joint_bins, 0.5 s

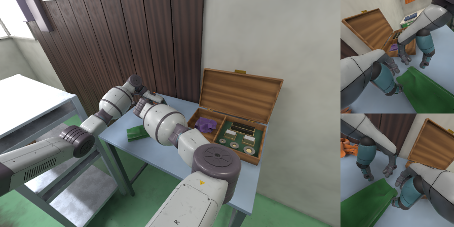R joints 101 10 -91 78 38 -78 99, 859 149 917, 11 13 -99, 94 -34 5, 40, tips 21 28 153, 30 88 154, 6 88 154. L joints 80 16 -12 50 60 -90 -54, 916 222 922, -10 -14 -98, -49 87 -7, 40, tips 21 -28 154, 30 -88 155, 6 -89 155. Torso joints 475. Base. Camera 289 -304 1554, 65 45 -61, 52 -85 -8

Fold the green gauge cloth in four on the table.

127 127 129 126 128 127 130 87 128 128 128 128 128 128 128 128 128 132 126 126 119 129 126 120 86 128 128 128 128 128 128 128 129 128 128 128 128 128
